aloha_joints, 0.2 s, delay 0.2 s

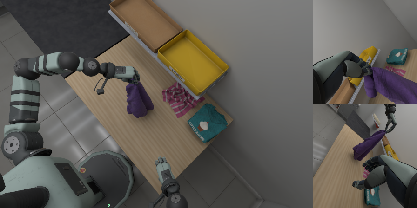R joints 93 74 117 125 70 -23 -89, 398 -205 1152, 3 8 -100, 45 89 9, 50, tips 13 8 105, 18 71 105, 3 71 105, -10 71 102. L joints 103 56 106 107 54 3 -69, 562 142 1242, 31 -29 -90, -75 51 -42, 0, tips 13 -32 106, 18 -43 106, 4 -41 106, -10 -39 102. Torso joints 819. Base. Camera 367 -150 1963, 26 20 -95, 74 -67 6
[1.793, 0.976, 1.854, 1.860, 0.935, 0.052, -1.200, 0.00, 0.013, -0.032, 0.106, 0.018, -0.043, 0.106, 0.004, -0.041, 0.106, -0.010, -0.039, 0.102, 1.625, 1.283, 2.047, 2.187, 1.229, -0.406, -1.546, 0.62, 0.013, 0.008, 0.105, 0.018, 0.071, 0.105, 0.003, 0.071, 0.105, -0.010, 0.071, 0.102, 0.819, 0.000, 0.000, 0.000]

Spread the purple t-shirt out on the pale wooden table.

[1.770, 0.922, 1.873, 1.807, 0.939, 0.062, -1.223, 0.00, 0.017, -0.067, 0.086, 0.015, -0.021, 0.095, 0.004, -0.030, 0.100, -0.010, -0.038, 0.102, 1.624, 1.283, 2.047, 2.188, 1.228, -0.405, -1.545, 0.63, 0.013, 0.008, 0.105, 0.018, 0.071, 0.105, 0.003, 0.071, 0.105, -0.010, 0.072, 0.102, 0.820, -0.010, 0.009, 0.004]
